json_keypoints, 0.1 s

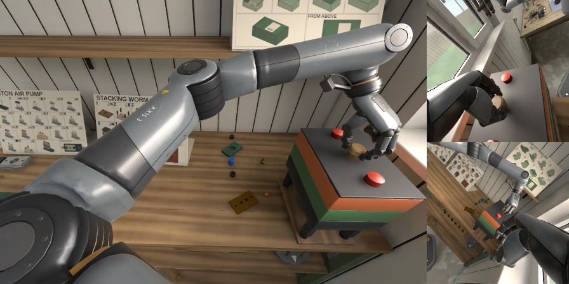R 291 -320 439, 1 0 -100, 77 64 1, 24, tips 16 26 124, 25 67 124, 6 67 125, -13 40 66. L 573 -113 312, 1 -2 -100, 42 91 -2, 27, tips 15 -25 124, 25 -68 124, 6 -69 124, -14 -43 56. Base. Head 30 42. Camera 123 42 617, 64 37 -67, 50 -87 0
{"right": {"points": [289.9, -320.0, 558.9, 273.6, -333.7, 438.8, 307.5, -305.5, 439.0], "thumb": [16.4, 26.5, 123.7], "index": [25.4, 67.3, 124.3], "middle": [5.6, 66.8, 124.6], "ring": [-13.1, 40.3, 66.3]}, "left": {"points": [572.2, -110.3, 431.7, 582.8, -91.3, 311.3, 563.2, -134.1, 312.1], "thumb": [15.3, -24.9, 123.6], "index": [25.4, -68.0, 124.3], "middle": [5.6, -69.0, 124.0], "ring": [-13.6, -43.0, 56.2]}, "base": [0.0, 0.0, 0.000], "head": [0.522, 0.733]}

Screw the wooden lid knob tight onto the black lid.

{"right": {"points": [289.9, -320.0, 559.0, 273.6, -333.6, 438.9, 307.4, -305.5, 439.2], "thumb": [16.6, 25.8, 123.7], "index": [25.4, 68.0, 124.3], "middle": [5.6, 66.5, 124.7], "ring": [-13.2, 40.3, 66.4]}, "left": {"points": [570.8, -105.2, 431.5, 578.4, -93.0, 311.3, 565.0, -122.2, 311.7], "thumb": [22.1, -56.0, 113.2], "index": [24.5, -52.7, 119.6], "middle": [5.6, -54.0, 118.2], "ring": [-13.5, -43.0, 56.1]}}
